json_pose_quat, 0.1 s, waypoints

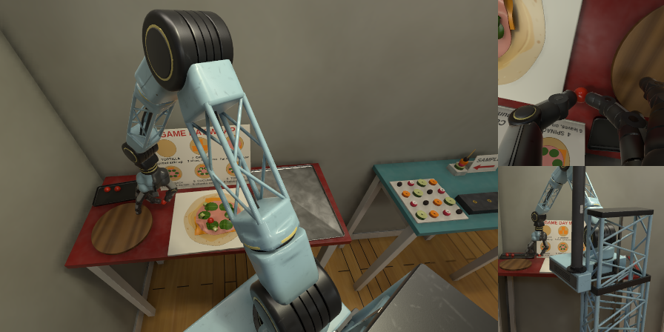R 678 91 71, 1 0 -100, 32 95 1, 11, tips 0 -18 175, 30 95 176, 0 17 177, -30 94 176. Base. Camera 5 155 840, 56 -43 -71, -60 -80 0
{"arm": {"position": [0.678, 0.091, 0.071], "rotation": [0.006, 0.161, 0.987, 0.003], "gripper": 0.011, "thumb": [0.000, -0.018, 0.175], "index": [0.030, 0.095, 0.176], "middle": [0.000, 0.017, 0.177], "ring": [-0.030, 0.094, 0.176]}, "base": [0.000, 0.000, 0.000]}

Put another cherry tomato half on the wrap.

{"arm": {"position": [0.604, 0.023, 0.077], "rotation": [0.001, 0.147, 0.989, -0.011], "gripper": 0.001, "thumb": [0.000, -0.010, 0.172], "middle": [0.000, 0.004, 0.172]}}
